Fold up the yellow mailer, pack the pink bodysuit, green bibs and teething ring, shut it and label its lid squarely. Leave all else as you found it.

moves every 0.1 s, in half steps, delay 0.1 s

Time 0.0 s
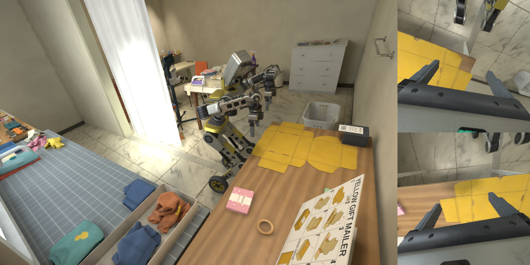C531 R562658484500600500547500588110e492619491 L605659558500600500546500589110e634614624

hold
R500496500 L500496500
R500488500e500488500 L500488500e500488500
R500478500e500476500 L500478500e500476500
R500468500e500466500 L500468500e500466500
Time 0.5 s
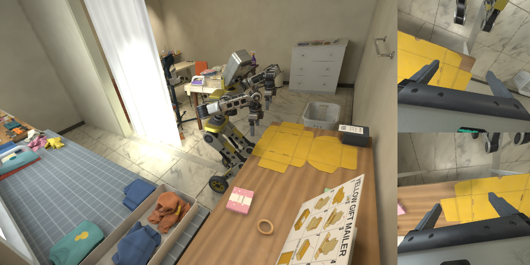C531 R562656484500600500547500588110e492618491 L605657558500600500546500589110e634613624

R500458500e500460500 L500458500e500460500
R500448500e502452502 L500448500e498454500
R500450500e502452502 L500450500e498456500
R500456500e500458500 L500456500e500458500
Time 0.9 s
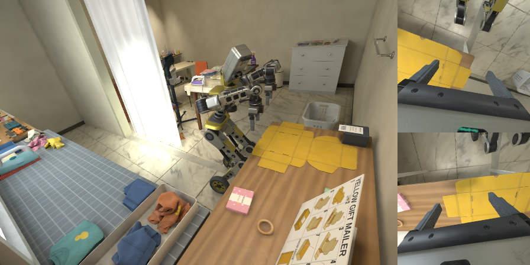C531 R562647484500600500547500588110e492609491 L605647558500600500546500589110e634605624

R500460500e500460500 L500460500e500458500
R500460500e500460500 L500460500e500460500
R500462500e500460500 L500460500e500462500
R500462500e500462500 L500462500e500462500
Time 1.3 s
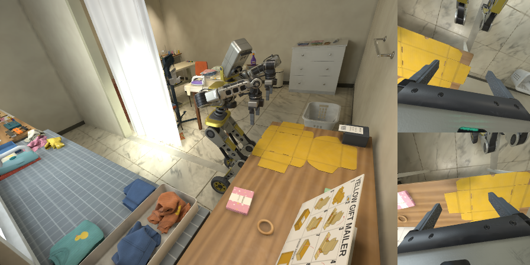C531 R562638484500600500547500588110e492600491 L605638558500600500546500589110e634596624

R500464500e500464500 L500464500e500462500
R500462500e500462500 L500462500e500462500
R500462500e500462500 L500462500e500460500
R500460500e500460500 L500460500e500460500
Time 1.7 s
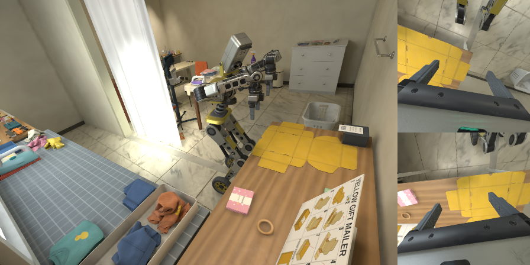C531 R562629484500600500547500588110e492592491 L605630558500600500546500589110e634587624

R500460500e500460500 L500460500e500460500
R500460500e500460500 L500460500e500460500
R500462500e500462500 L500464500e502462500
R500462500e500460500 L500462500e500460500
